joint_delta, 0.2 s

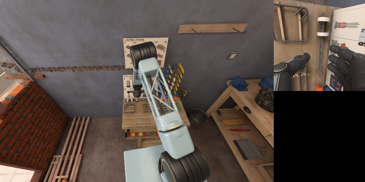R joints -11 57 -7 100 14 11 2, 782 65 126, 22 -2 -97, 97 -12 22, 51, tips 0 -38 176, 30 36 178, 0 36 178, -30 36 178. Torso joints 728. Base. Camera 18 191 1078, 67 -11 -74, -16 -99 0

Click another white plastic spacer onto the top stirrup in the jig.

R459537488457512506528501t500500500i500500500m500500500r500500500 B500500500
